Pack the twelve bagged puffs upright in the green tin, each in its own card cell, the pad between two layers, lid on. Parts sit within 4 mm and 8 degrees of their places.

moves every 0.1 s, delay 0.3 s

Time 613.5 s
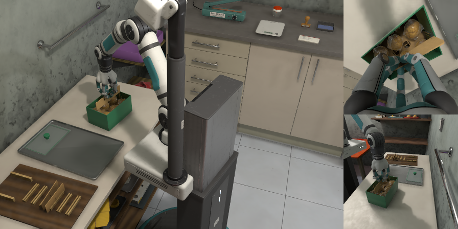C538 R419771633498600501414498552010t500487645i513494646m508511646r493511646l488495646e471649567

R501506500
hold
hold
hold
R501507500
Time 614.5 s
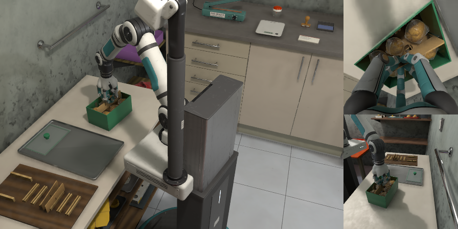C538 R419780633501600500414501551010t500487645i513494646m508511646r493511646l488495646e468654571

hold
R501499500
R501499500500500500500
hold
hold
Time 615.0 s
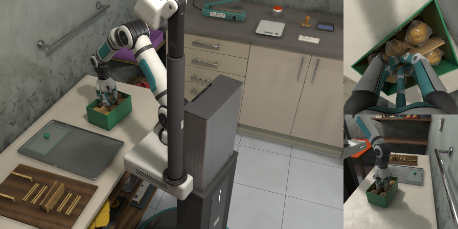C538 R419783633509599495415510551010t500487645i513495646m508511646r493511646l488495646e465658574

Rt500498500i500501499m499500499r500499499l501502499
Rt500494501i504500500m502504500r497503500l496500500
Rt500493502i507499501m504506501r495506501l493499501
Rt500494502i507499502m504506501r495506501l492499501
Rt500497501i505499501m503504501
Rt500498500
Rl499500500
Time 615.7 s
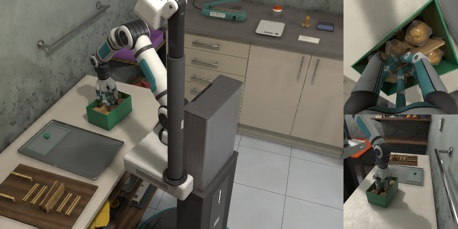C538 R419783633509599495415510551021t500481646i517494646m510515646r490514646l484494646e464658574

hold
hold
hold
R502499499
hold
R502496499
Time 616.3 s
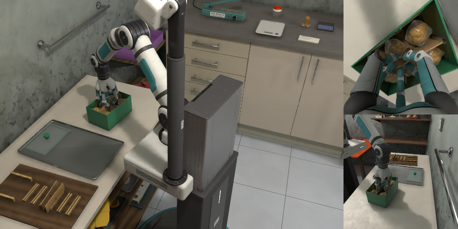C538 R419783633509599495415510551027t500479647i520493647m512518647r487518647l480494647e464658574

R502493499
R502490499
R501489499
R501492500
hold
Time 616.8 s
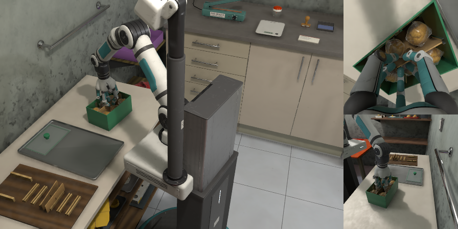C538 R419781633509599495415510551027t500479647i520493647m512518647r487518647l480494647e465657573

hold
hold
R500493499500499500500t500497500i502499500m502502500r499502500l498499500
R500487499500498500500
R501487499500497500500l498499500
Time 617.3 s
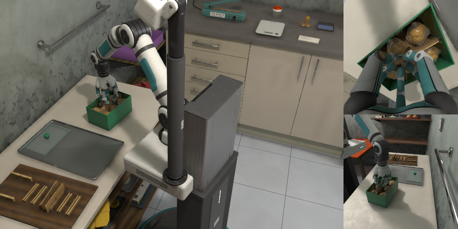C538 R420779633509599495415510551027t500479647i520493647m512518647r487518647l480494647e466656573

R501491499499496501500i501500500
R500491496499492501500
R498490491499489501500
R495492483499485500500
R493495476499482500500
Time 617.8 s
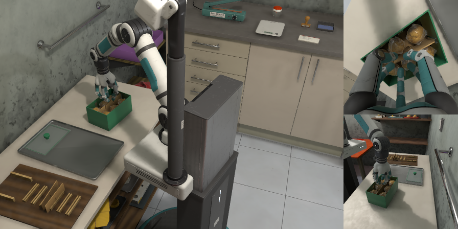C538 R419774632509599495411510544032t500476647i522492646m514519647r486519647l477493647e467654571

R491497472498481501500
R492499471498481501500
R492500471498482500500
R491499471498482500500
R491499471498481501500
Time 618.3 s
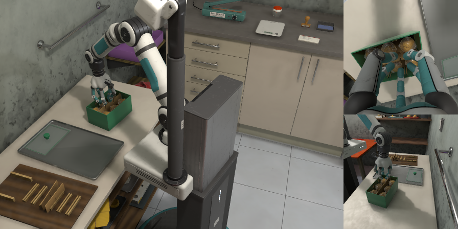C538 R415771622509599495402510517032t500476647i522493646m514519647r486519647l477493647e467650565

R492499471498481501500
R492499471498482500500
R491500471498482500500
R491499472497481501500
R491499472497481501500
